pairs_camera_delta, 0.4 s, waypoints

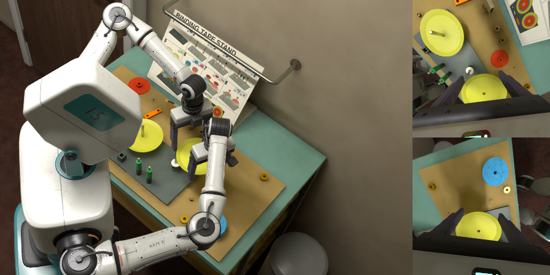R 1 106 1663, -14 51 85, -89 31 -33, 104. L -55 12 1722, -7 63 78, 89 -32 33, 104. Base. Camera 1574, 11 -57 -82

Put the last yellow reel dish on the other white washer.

R: position x=-66 y=-28 z=+17 rotation rx=+1.6 ry=-3.7 rz=-4.8 grip=-1 | L: position x=-71 y=-18 z=+9 rotation rx=+0.2 ry=-2.9 rz=-4.8 grip=-1 | base forward=+0 left=+0 turn_left=+0.0
